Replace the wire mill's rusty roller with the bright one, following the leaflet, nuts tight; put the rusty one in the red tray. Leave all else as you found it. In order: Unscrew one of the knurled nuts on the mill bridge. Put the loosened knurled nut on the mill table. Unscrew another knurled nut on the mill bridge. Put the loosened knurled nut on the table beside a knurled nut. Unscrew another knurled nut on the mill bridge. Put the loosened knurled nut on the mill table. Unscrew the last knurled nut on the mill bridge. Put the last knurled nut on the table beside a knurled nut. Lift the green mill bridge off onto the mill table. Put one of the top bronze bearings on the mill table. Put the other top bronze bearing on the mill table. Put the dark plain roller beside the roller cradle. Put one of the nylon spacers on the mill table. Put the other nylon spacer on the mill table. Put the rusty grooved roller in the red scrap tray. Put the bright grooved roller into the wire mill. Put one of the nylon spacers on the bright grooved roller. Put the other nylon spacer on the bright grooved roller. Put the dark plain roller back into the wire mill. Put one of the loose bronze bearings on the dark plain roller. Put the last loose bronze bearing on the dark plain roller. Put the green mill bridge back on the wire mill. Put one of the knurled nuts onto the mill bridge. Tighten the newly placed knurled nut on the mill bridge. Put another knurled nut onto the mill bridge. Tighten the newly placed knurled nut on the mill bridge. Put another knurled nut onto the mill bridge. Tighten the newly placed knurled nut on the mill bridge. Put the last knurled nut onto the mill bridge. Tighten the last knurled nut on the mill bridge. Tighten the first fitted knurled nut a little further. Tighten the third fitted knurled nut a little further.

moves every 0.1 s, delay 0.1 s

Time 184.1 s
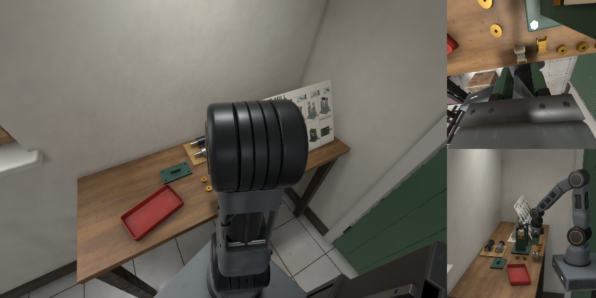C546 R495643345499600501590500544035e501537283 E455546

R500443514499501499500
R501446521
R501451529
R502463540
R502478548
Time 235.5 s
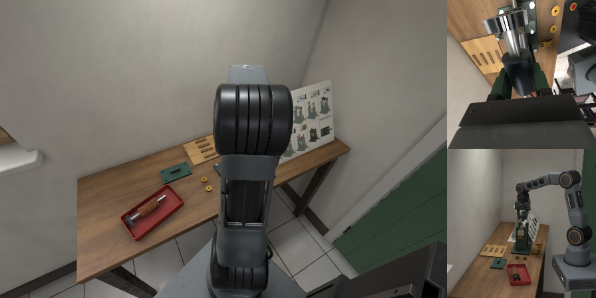C546 R506615379499600500544500410039e502540298 E455546

R500521499
R500520499
R500518500
R500516500
R500509500
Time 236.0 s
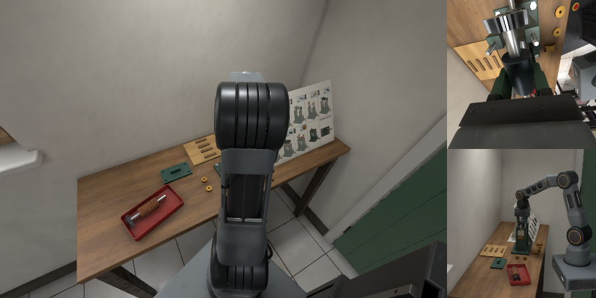C546 R506627379500600499543500410039e503542302 E455546

hold
hold
hold
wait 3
R501497499
hold
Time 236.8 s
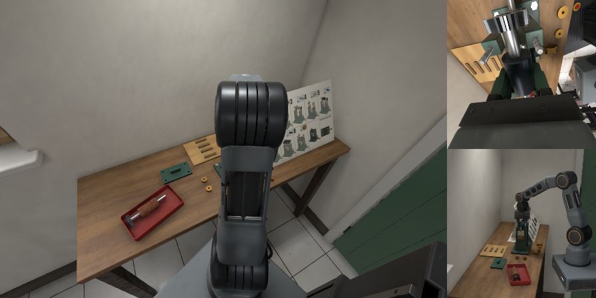C546 R506630379500600500543500410039e503542303 E455546

hold
hold
R500500500
R500503500
R500505500
R500504500
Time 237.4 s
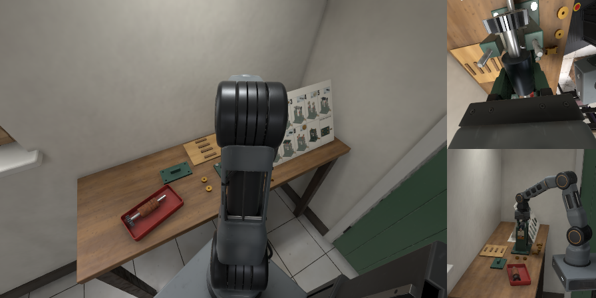C546 R507631379500600500543500410039e503542303 E455546

R500502499
hold
hold
R500501500500500500514
hold
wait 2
